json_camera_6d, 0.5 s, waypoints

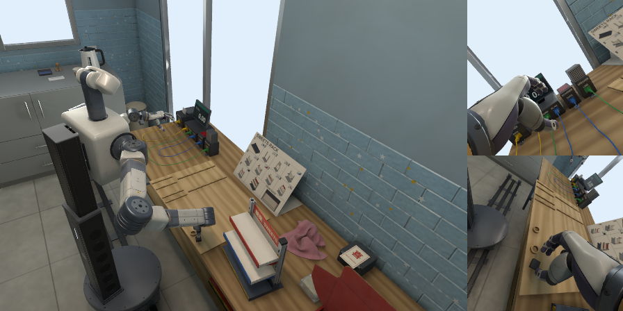R -166 348 1408, -8 82 56, -26 -56 79, 38, tips 15 20 124, 23 73 126, 6 73 125, -10 40 66, -21 39 60. L -418 -195 1966, 53 57 62, -76 65 5, 70, tips 15 -5 125, 24 -89 126, 7 -89 125, -10 -40 66, -22 -39 60. Base. Camera 1176, 6 -82 -57
{"right": {"position": [-0.166, 0.348, 1.408], "rotation": [-0.963, 0.084, -0.257, -0.259, -0.562, 0.785], "gripper": 0.038, "thumb": [0.015, 0.020, 0.124], "index": [0.023, 0.073, 0.126], "middle": [0.006, 0.073, 0.125], "ring": [-0.010, 0.040, 0.066], "little": [-0.021, 0.039, 0.060]}, "left": {"position": [-0.418, -0.195, 1.966], "rotation": [0.376, 0.498, -0.781, -0.758, 0.651, 0.049], "gripper": 0.070, "thumb": [0.015, -0.005, 0.125], "index": [0.024, -0.089, 0.126], "middle": [0.007, -0.089, 0.125], "ring": [-0.010, -0.040, 0.066], "little": [-0.022, -0.039, 0.060]}, "base": [0.000, 0.000, 0.000]}

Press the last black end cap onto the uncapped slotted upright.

{"right": {"position": [-0.166, 0.360, 1.416], "rotation": [-0.963, 0.096, -0.252, -0.261, -0.563, 0.784], "gripper": 0.038, "thumb": [0.015, 0.020, 0.124], "index": [0.023, 0.074, 0.125], "middle": [0.006, 0.073, 0.125], "ring": [-0.010, 0.040, 0.066], "little": [-0.021, 0.039, 0.060]}, "left": {"position": [-0.419, -0.195, 1.966], "rotation": [0.376, 0.498, -0.781, -0.757, 0.651, 0.050], "gripper": 0.070, "thumb": [0.015, -0.004, 0.125], "index": [0.024, -0.089, 0.126], "middle": [0.007, -0.089, 0.125], "ring": [-0.010, -0.040, 0.066], "little": [-0.021, -0.039, 0.060]}, "base": [0.000, 0.000, 0.000]}
